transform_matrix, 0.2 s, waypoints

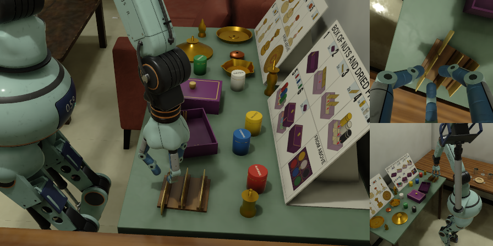R 376 -277 850, 0 0 -100, 100 -7 0, 27, tips 0 -22 147, 19 11 146, -19 11 146. Base. Camera 460 -941 1476, -6 80 -60, 100 7 0
matrix: 0.071 0.997 -0.004 0.376 0.997 -0.071 -0.002 -0.277 -0.002 -0.004 -1.000 0.850; gripper: 0.027; thumb: 0.000 -0.022 0.147; index: 0.019 0.011 0.146; middle: -0.019 0.011 0.146
base: 0.000 0.000 0.000

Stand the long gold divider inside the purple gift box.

matrix: 0.067 0.998 -0.005 0.377 0.998 -0.067 0.001 -0.274 0.000 -0.005 -1.000 0.831; gripper: 0.022; thumb: 0.000 -0.017 0.147; index: 0.015 0.009 0.146; middle: -0.015 0.009 0.146
